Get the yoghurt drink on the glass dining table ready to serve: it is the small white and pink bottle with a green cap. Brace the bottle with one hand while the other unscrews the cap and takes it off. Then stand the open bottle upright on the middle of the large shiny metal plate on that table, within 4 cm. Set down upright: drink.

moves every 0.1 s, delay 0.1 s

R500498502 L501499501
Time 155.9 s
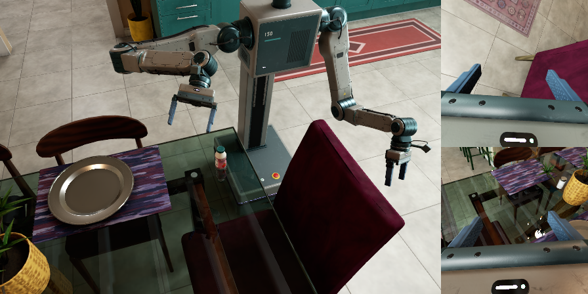C548 R474668423479548415402489518110e408662512 L668753433498584445423464448110e645749539

R500497502 L501498501
R500494502e500496500 L501494501e500495499
R500489502e500490500 L500488501e500489499
R500482502e500482500 L500482501e500483500
R500476502e500478500 L500476501e500477500
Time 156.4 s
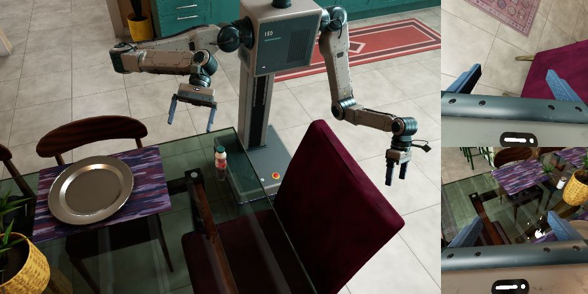C548 R474667423479548415402489518110e408661512 L668752433498584445423464448110e645748539

R500470502e500476499 L501471501e500473499
R500465502e501475499 L501465501e501470498
R500463502e501474499 L501464501e501468497
R500464502e500472499 L501464501e501468498
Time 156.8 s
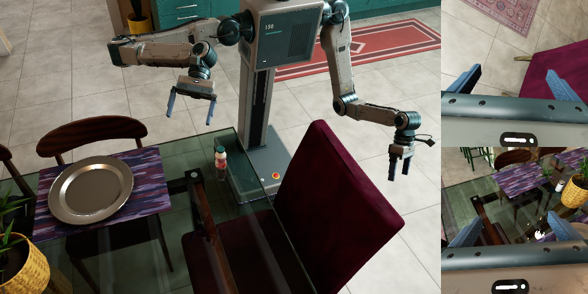C548 R474659423479548415402489518110e408654512 L668743433498584445423464448110e645740539

R500466502e500471500 L500467501e500469499
R501468502e500471500 L500468501e500469499
R501467502e500471500 L500467501e500469499
R501467502e500470500 L501467501e500469499
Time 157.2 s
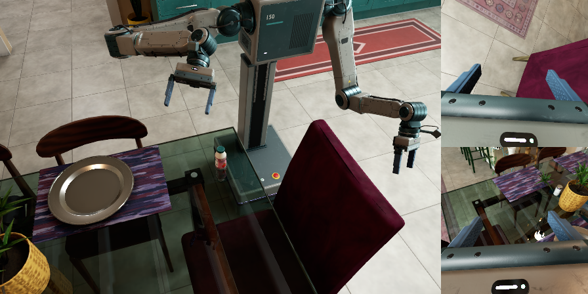C548 R474648423479548415402489518110e408645512 L668733433498584445423464448110e645730539

R500467501e500470500 L501467501e500469499
R500467502e500470500 L501468502e500469499
R500467502e500470500 L501468502e500469499
R500467502e500470500 L500468502e500469499
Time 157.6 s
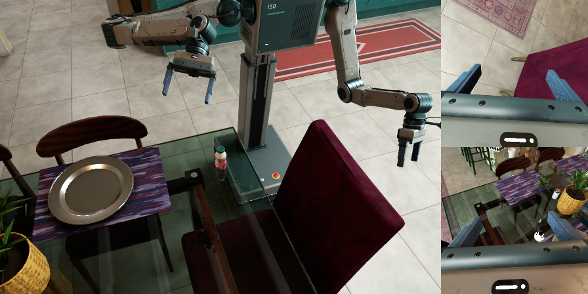C548 R474638423479548415402489518110e408635512 L668723433498584445423464448110e645720539

R501467502e500470500 L500468501e500469499
R500468502e500469500 L500469501e500469499
R500468502e500470500 L501468501e500469499
R500467502e500470500 L501467501e500469499
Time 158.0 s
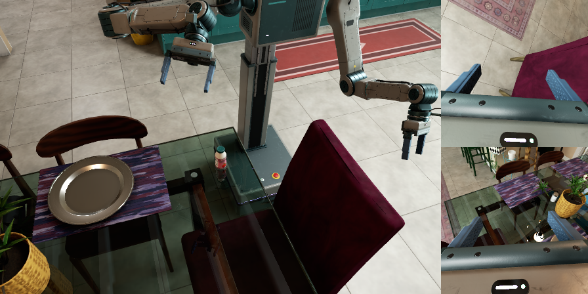C548 R474627423479548415402489518110e408622512 L668712433498584445423464448110e645708539

R501467502e500470500 L501467501e500469499
R501467502e500470500 L501467501e500469499
R501468502e500470500 L501468501e500469499
R500468502e500470500 L501468502e500469499
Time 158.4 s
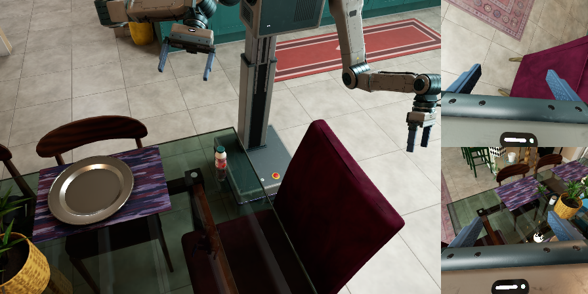C548 R474619423479548415402489518110e408615512 L668703433498584445423464448110e645700539

R500469502e500469500 L500470502e500470500
R500473502e500468501 L500473502e499471501
R500478502e500473501 L500479501e499475501
R500485502e500481500 L501485501e499482500
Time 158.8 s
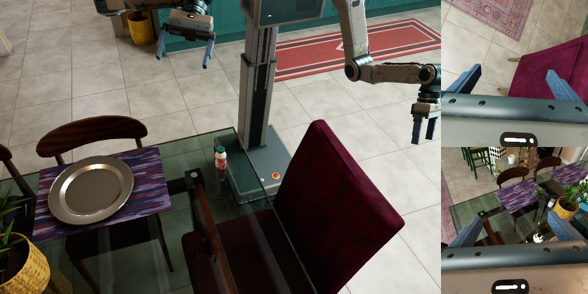C548 R474609423479548415402489518110e408605512 L668694433498584445423464448110e645691539

hold
R500495502
hold
hold
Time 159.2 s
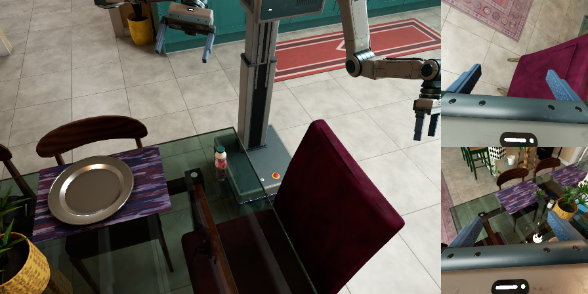C548 R474606423479548415402489518110e408600512 L668690433498584445423464448110e645686539

hold
hold
R501499502500500499500
R505502502501499497500e499502500
R511507501502497493500e500503499
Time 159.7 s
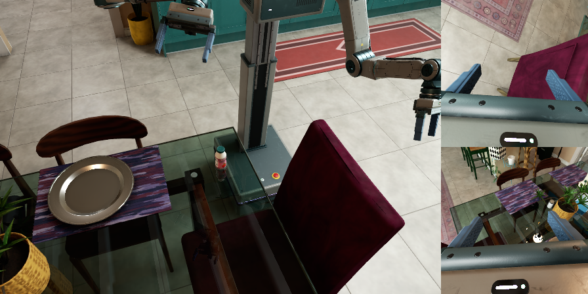C548 R474606423479548415402489518110e408600512 L668690433498584445423464448110e645686539

R517513500504495488500e501504498
R525518500505494483500e500508499
R532522501507493477500e502511497
R539524503509493472500e501512498
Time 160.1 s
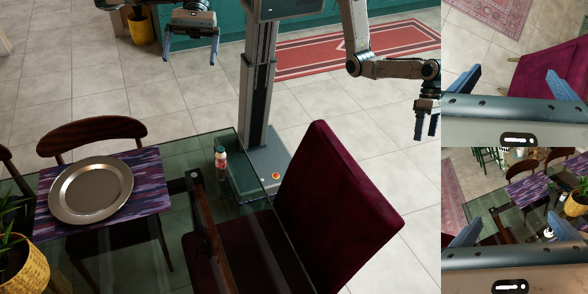C548 R480611422490554416401502513110e408601512 L668690433498584445423464448110e645686539

R546525506512492466500e503514496
R553523509514492461500e503516496
R559520512517493455500e503519497
R563514515520494450500e503521497
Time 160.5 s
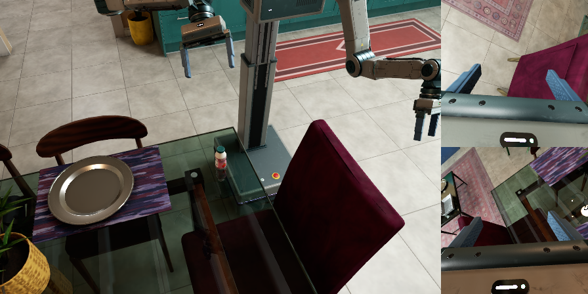C548 R494619424518563424407536507110e409605511 L668690433498584445423464448110e645686539

R565506517523496445500
R566495519525496441500
R565482520526496438500
R562469520524494436500
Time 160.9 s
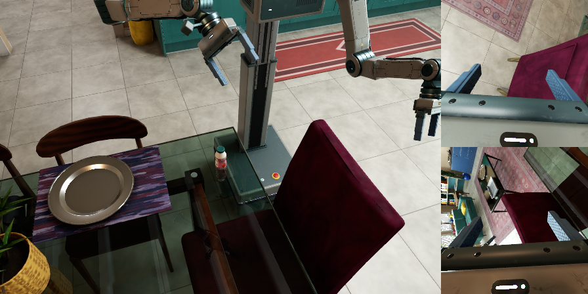C548 R514621428558557441442579518110e410612510 L668690433498584445423464448110e645686539

R554456517523494434500
R540447511522496433500
R522441501523500431500
R502441489525504430500
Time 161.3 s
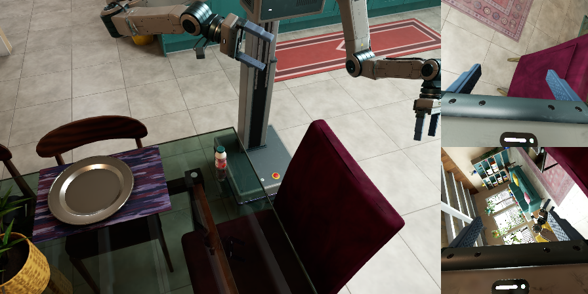C548 R531609433588516456503592540110e412624510 L668690433498584445423464448110e645686539

R482448476528509429500
R463462464531513430500
R447482453534517431500
R435507447538520434500
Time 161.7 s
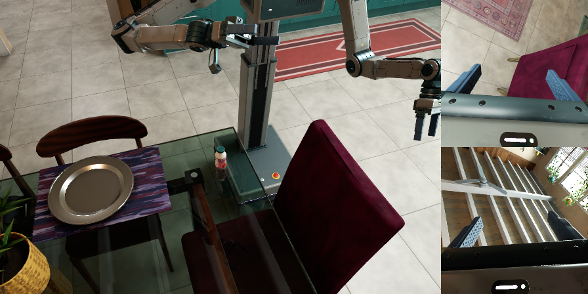C548 R526593425576467445564548560110e417639511 L668690433498584445423464448110e645686539

R429534445542522437500
R429562449545524441500
R434588457548525445500
R444610469551525450500
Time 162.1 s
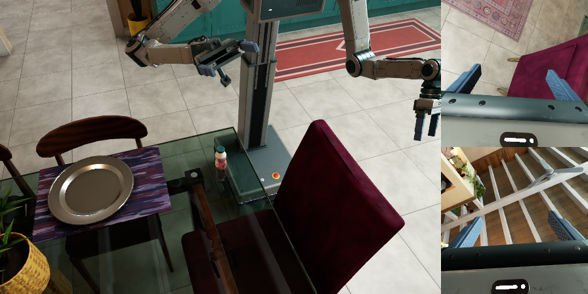C548 R505603408532461414584469545110e425655514 L668690433498584445423464448110e645686539

R456627484554524456500
R468639502555523464500
R477646520556521473500
R485647538557518481500
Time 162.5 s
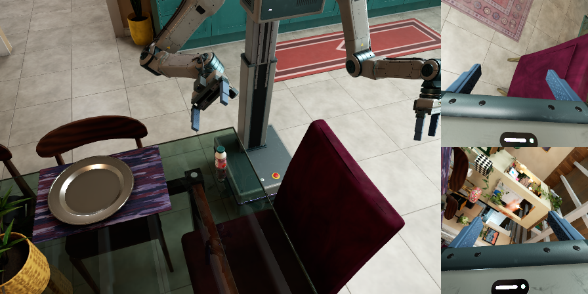C548 R490643402499510400562422492110e434668520 L668690433498584445423464448110e645686539

R492640554557514487500
R499628567555510491500
R505613576552506493500
R509597581549503494500
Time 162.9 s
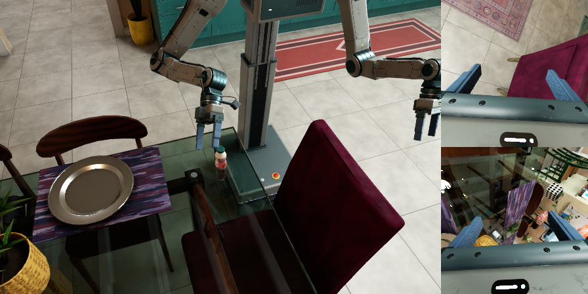C548 R487687417490565425545435438110e441677528 L668690433498584445423464448110e645686539

R512580582546501494500
R513565579542500494500
R513551573537499495500
R513539565531498495500
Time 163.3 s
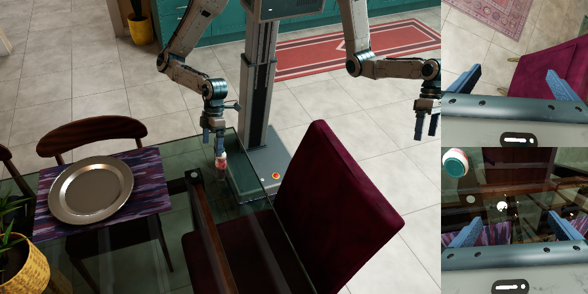C548 R491713442494593465541470414110e446683535 L668690433498584445423464448110e645686539

R511528556526497496500
R509519546521497497500
R507513536516497498500
R505508525511498498500
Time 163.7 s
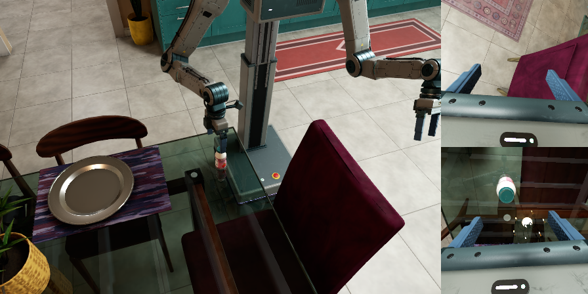C548 R494723460499600492543494410110e449685540 L668690433498584445423464448110e645686539

hold
hold
R500499502501500500500
hold
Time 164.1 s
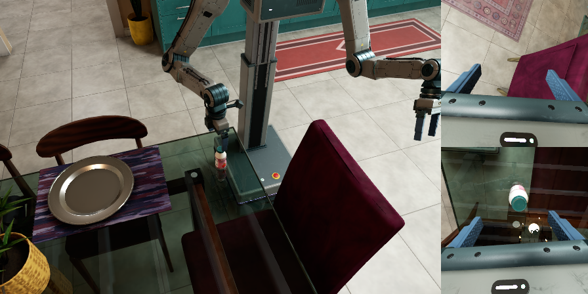C548 R495725464500600500544500410110e450686542 L668690433498584445423464448110e645686539

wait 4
R500498502
R500497502
hold
R501498502
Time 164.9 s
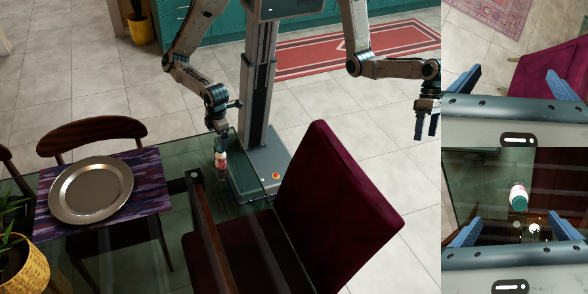C548 R495724464500600500544500410110e450686541 L668690433498584445423464448110e645686539

hold
hold
hold
R504505497500500500465
